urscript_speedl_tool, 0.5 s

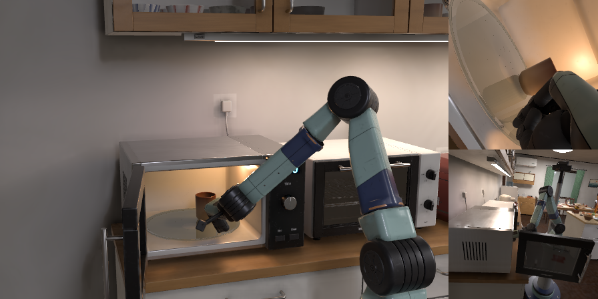R -16 514 1474, 13 84 53, -56 -38 74, 0, tips 21 44 81, 17 47 124, 6 43 74, -10 40 66, -23 38 60. Camera 1428, 0 18 98, 100 0 0

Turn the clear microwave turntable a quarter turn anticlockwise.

speedl(in_tool([-0.036, 0.015, 0.024, 0.03, -0.05, 0.07]), a=5)
rq_move(255)
set_thumb([0.000, 0.000, 0.000])
set_index([-0.002, 0.007, 0.003])
set_middle([0.000, 0.000, 0.000])
set_ring([0.000, 0.000, 0.000])
set_little([0.000, 0.000, 0.000])
